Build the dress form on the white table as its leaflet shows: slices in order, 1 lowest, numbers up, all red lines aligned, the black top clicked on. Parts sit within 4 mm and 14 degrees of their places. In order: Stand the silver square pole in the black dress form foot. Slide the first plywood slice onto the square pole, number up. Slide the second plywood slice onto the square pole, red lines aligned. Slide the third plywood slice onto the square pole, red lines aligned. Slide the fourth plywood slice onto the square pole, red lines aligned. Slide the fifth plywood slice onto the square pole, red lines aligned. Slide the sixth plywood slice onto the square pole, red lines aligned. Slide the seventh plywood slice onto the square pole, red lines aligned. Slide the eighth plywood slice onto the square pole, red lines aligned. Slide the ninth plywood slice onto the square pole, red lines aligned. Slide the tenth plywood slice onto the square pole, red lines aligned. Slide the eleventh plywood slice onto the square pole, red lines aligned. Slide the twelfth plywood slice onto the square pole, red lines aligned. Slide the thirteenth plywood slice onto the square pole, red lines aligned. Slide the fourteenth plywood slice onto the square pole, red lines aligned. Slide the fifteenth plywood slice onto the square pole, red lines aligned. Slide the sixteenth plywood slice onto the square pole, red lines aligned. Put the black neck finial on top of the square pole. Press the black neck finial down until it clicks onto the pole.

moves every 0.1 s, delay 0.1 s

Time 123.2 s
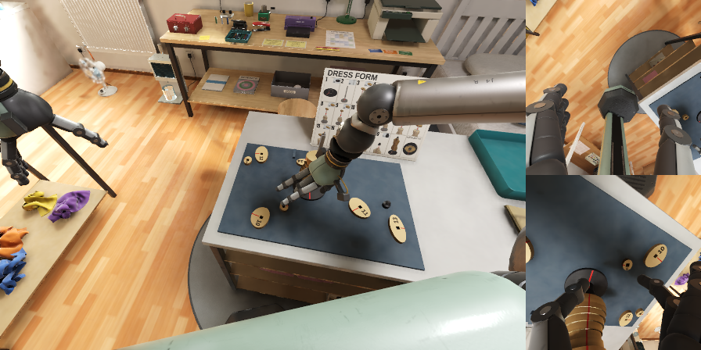C552 R528640342480598502404481482070t500455645i523602629m500543647r477601631e602542328 L393588332500600501582500557126t500576645i523426647m500426647r477426647e373508267

R450519494494535490500e431499534
R449520495496533490500e429505528
R451522494497525492500e435511519
R456524494499517495500e447512512
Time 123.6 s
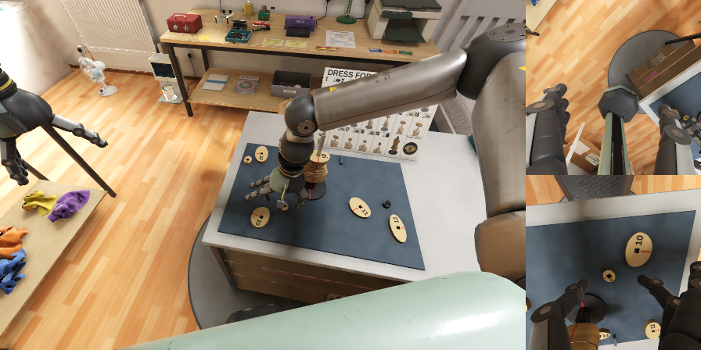C552 R507648339496600500405496531070t500455645i523602629m500543647r477601631e571546341 L393588332500600501582500557126t500576645i523426647m500426647r477426647e374508267

R470525495500509498500e464513505
R484519499e484505502
R495513500e495502500
R498504502
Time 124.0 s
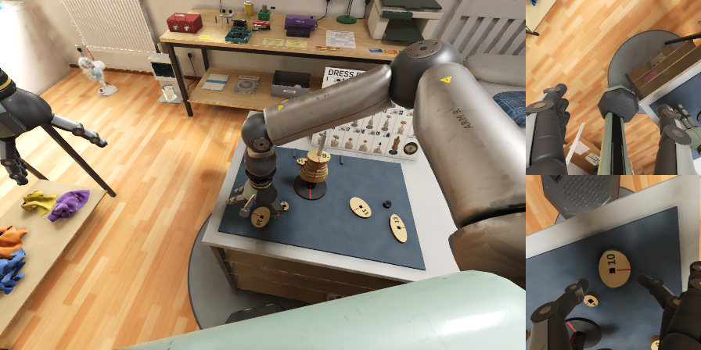C552 R497656337499600499409500542070t500455645i523602629m500543647r477601631e560550342 L393588332500600501582499557126t500576645i523426647m500426647r477426647e374508267

hold
hold
hold
hold
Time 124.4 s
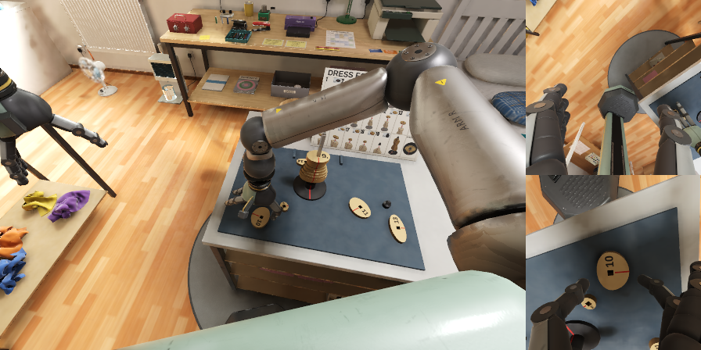C552 R496656337499600500409499542070t500455645i523602629m500543647r477601631e559551342 L393587332500600501582499557126t500576645i523426647m500426647r477426647e374508267

hold
R501502501
hold
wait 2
R500510501t500503500m500497500r500502498
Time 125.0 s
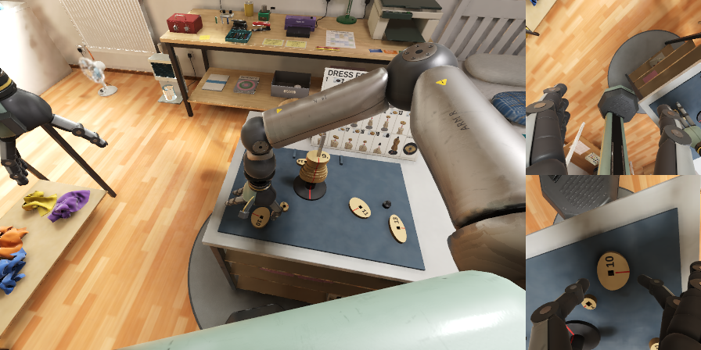C552 R496656337499600500409499542070t500455645i523602629m500543647r477601631e560551342 L393587332500600501582499557126t500576645i523426647m500426647r477426647e374508267

R501518502t500505500m500495500
R501519502
R500515502t500505500m500495500
R500512501t500505500m500495500
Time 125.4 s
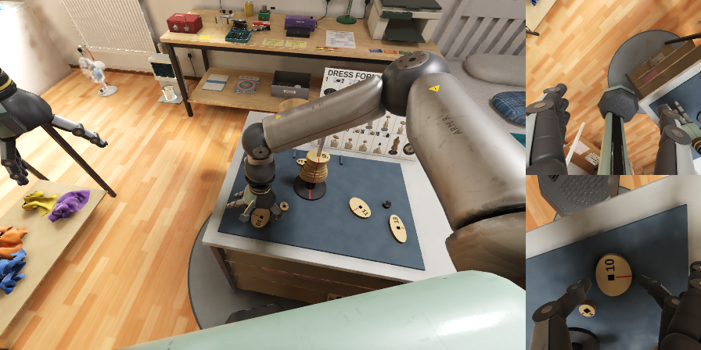C552 R496661337499600500409499542063t500458645i523602629m500539647r477600632e559554342 L393587332500600501582499557126t500576645i523426647m500426647r477426647e374508267

R500508501t500505500m500495500
Rt500505500m500495500
Rt500501500m500499500
Rt500503500i500499501m500494499r500502498
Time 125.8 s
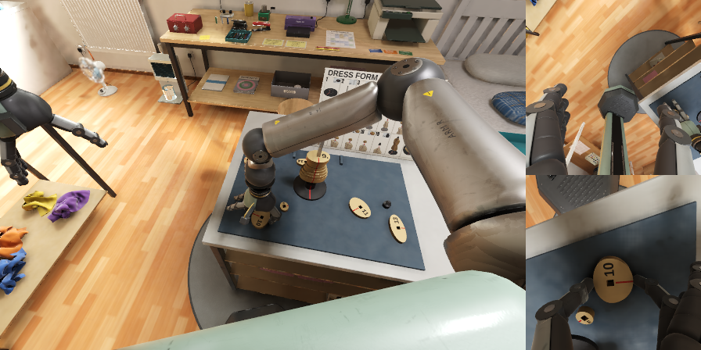C552 R496664337499600500409499542055t500463645i523602629m500536647r477600632e559556342 L393587332500600501582499557126t500576645i523426647m500426647r477426647e374508267

R501500502t500506499i500495504m500488498r500498501
R504485504499498500500i500494505m500489498r500495504
R507467507499494500500t500508499i500494505m500489498r500494505
R512455510500485500500i500494505r500496503e519458496
R517451513500474500500i500493505r500497502
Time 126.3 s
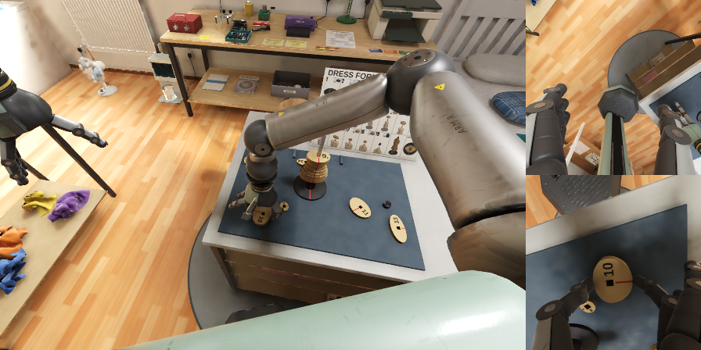C552 R499654338499600499407499536053t500463645i523596634m500534647r477592638e564547342 L393587332500600501582499557126t500576645i523426647m500426647r477426647e374508267

R519452514500466500500i500493504
R519454515499463499500i500493504r500498501
R519456516499462499500i500493504r500497502
R519457516500461500500i500493504r500496502e525460483
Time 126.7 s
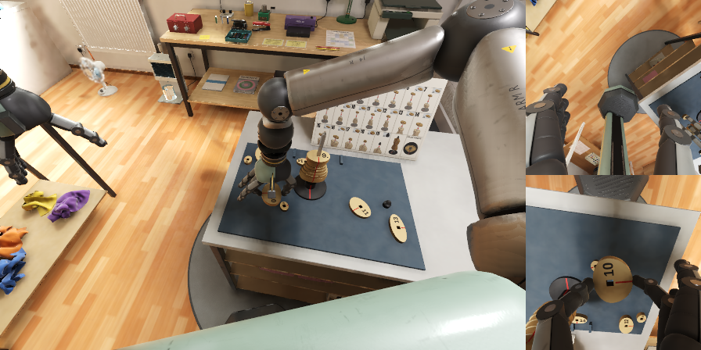C552 R506632344499600500401499486053t500463645i523588640m500534647r477589640e573531338 L393587332500600501582499557126t500576645i523426647m500426647r477426647e374507267

R521457517500460500500i500493504r500496502e526461481
R522457517499460499500i500493503e525463479
R523459517499461499500r500496502
R524460519500461500500
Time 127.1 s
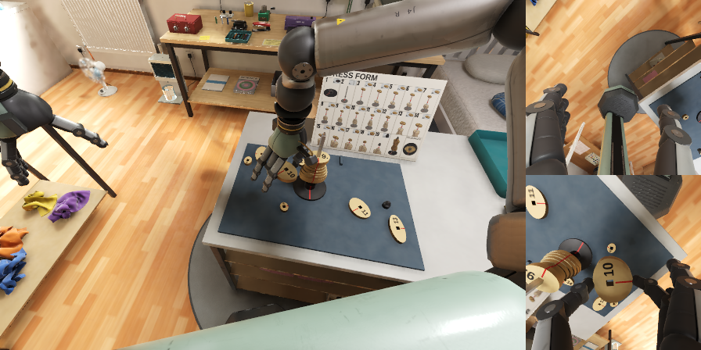C552 R516614350499600500427499432053t500463645i523579644m500534647r477585642e581518331 L393588332500600501582500557126t500576645i523426647m500426647r477426647e373508267

R528464522500461500500r500496502e525470474
R532468525499463500500e521466471
R536478527499471500500e521475474
R537490528500480500500r500498501
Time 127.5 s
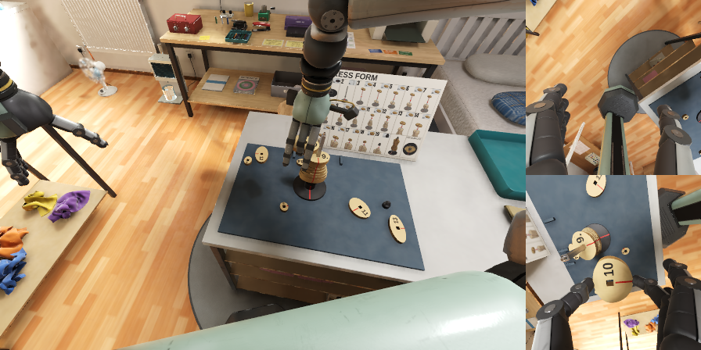C552 R529598359498600499473499404053t500463645i523577645m500534647r477581644e587508323 L393588332500600501582500557126t500576645i523426647m500426647r477426647e373508267

R531501524500489499500
R520507517
R510506509
hold
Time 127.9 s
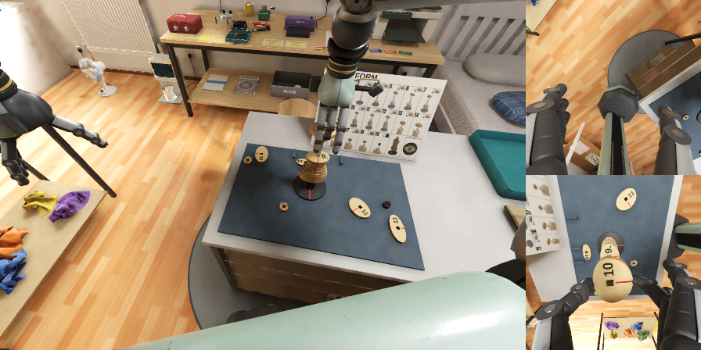C552 R540598367499600499487499401053t500463645i523577645m500534647r477579645e590509322 L393588332500600501582500557126t500576645i523426647m500426647r477426647e373508267

hold
R499501502
hold
R500504503500500501500
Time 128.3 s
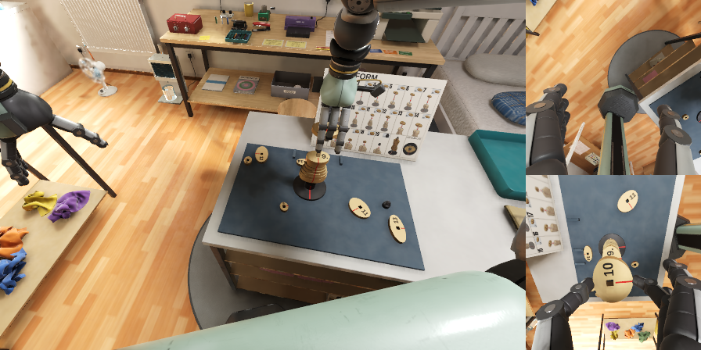C552 R541598368499600500487499401053t500463645i523577645m500534647r477579645e590509323 L393588332500600501582500557126t500576645i523426647m500426647r477426647e373508267

R499506502
R500507501
R500507502
R500507502
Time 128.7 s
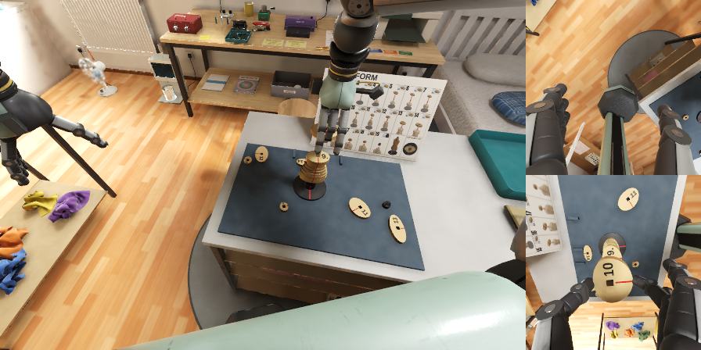C552 R540600367498600500487500401053t500463645i523577645m500534647r477579645e591511323 L393588332500600501582500557126t500576645i523426647m500426647r477426647e373508267

R500507502
R500507502
R500506502
R499505502
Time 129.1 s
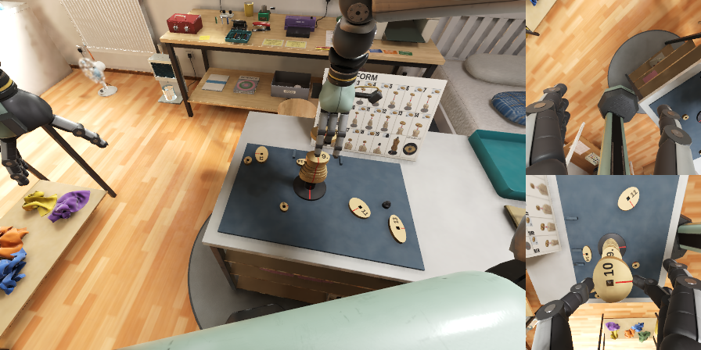C552 R540603367498600500487499401053t500463645i523577645m500534647r477579645e591512323 L393588332500600501582500557126t500576645i523426647m500426647r477426647e373508267

hold
hold
R500501503
R500502503
R500513502
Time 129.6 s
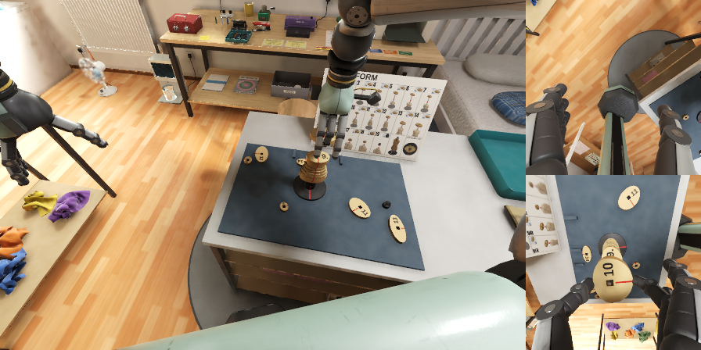C552 R540603368498600500487500401053t500463645i523577645m500534647r477579645e591512324 L393588332500600501582500557126t500576645i523426647m500426647r477426647e373508267

R500527502
R500537502
R500540502e517520501
R500535502
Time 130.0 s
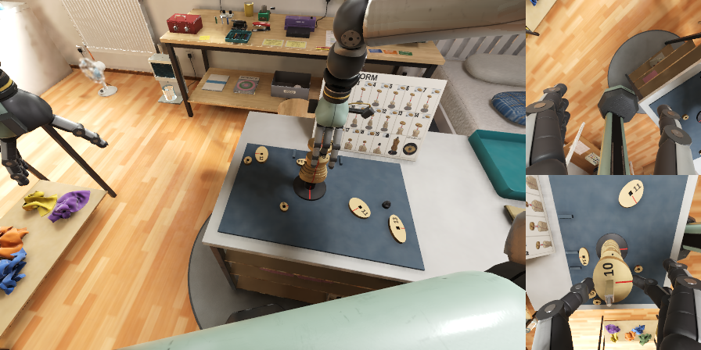C552 R540615368499600500487499401053t500463645i523577645m500534647r477579645e591517326 L393588332500600501582500557126t500576645i523426647m500426647r477426647e373508267

R500525502
R500513502
hold
hold
